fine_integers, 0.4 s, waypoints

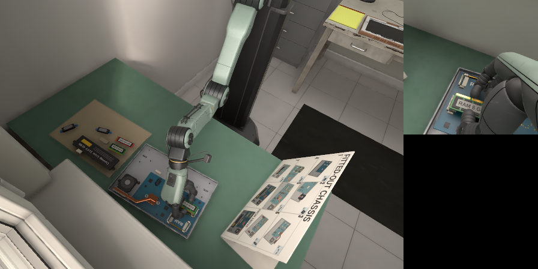R 775 173 20, -2 42 -91, 100 0 -2, 13, tips 23 33 129, 24 78 131, 8 53 78, -13 51 69. Base. Camera 991 291 836, -52 -24 -82, -51 86 7
77452,17331,2016,-19845,-19652,-4116,1315,2261,3336,12895,2369,7788,13124,814,5335,7778,-1337,5084,6923,0,0,0

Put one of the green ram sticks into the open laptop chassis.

77623,17400,1655,-19761,-19785,-4247,934,2260,3529,12803,2418,7479,13013,815,5273,7899,-1341,5073,7043,-17,0,-4
